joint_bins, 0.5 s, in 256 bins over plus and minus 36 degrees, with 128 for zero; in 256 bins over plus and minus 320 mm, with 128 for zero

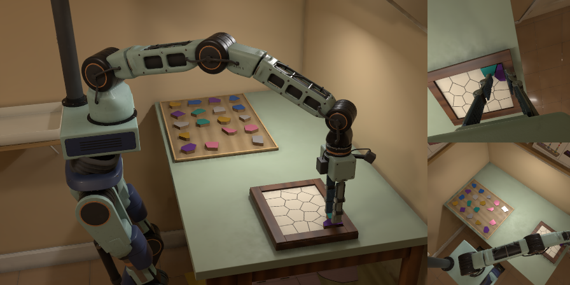R joints 35 71 -2 45 2 64 -35, 585 -396 71, 1 0 -100, -2 -100 0, 35. Torso joints 415. Base. Camera 61 -1492 907, 16 87 -47, 98 -20 -3

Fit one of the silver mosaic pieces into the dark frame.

105 84 130 211 126 88 138 105 128 128 128 128
